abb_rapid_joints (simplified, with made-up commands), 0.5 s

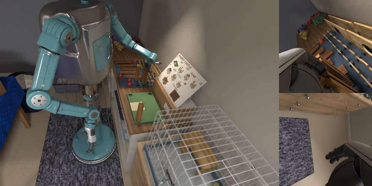R joints -13 36 -38 92 -3 -78 70, 156 -360 882, -53 -18 -83, 74 -57 -35, 96, tips 15 -12 123, 21 106 124, 4 106 125. L joints 17 36 -24 71 11 -100 128, 348 496 991, 0 1 -100, 50 -87 0, 25, tips 15 -28 124, 21 -67 125, 4 -67 125. Torso joints 601. Base. Camera 493 -785 1774, -10 75 -65, 95 26 15
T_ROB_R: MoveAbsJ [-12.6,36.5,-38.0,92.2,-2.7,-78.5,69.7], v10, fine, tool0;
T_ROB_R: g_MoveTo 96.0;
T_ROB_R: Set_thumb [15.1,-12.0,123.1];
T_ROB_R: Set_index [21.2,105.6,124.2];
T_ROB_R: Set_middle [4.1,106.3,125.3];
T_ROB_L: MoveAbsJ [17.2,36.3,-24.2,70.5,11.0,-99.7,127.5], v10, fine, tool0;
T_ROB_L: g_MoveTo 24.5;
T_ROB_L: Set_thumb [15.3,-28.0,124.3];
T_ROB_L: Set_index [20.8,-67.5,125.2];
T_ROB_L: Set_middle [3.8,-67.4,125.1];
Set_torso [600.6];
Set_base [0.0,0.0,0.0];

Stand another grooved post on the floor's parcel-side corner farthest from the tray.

T_ROB_R: Set_thumb [15.0,-12.0,123.1];
T_ROB_R: Set_middle [4.0,106.3,125.3];
T_ROB_L: MoveAbsJ [16.3,38.3,-22.6,76.5,12.2,-104.4,127.0], v50, fine, tool0;
T_ROB_L: g_MoveTo 9.7;
T_ROB_L: Set_thumb [18.3,-61.0,110.3];
T_ROB_L: Set_index [20.2,-44.8,117.3];
T_ROB_L: Set_middle [4.3,-55.1,121.0];
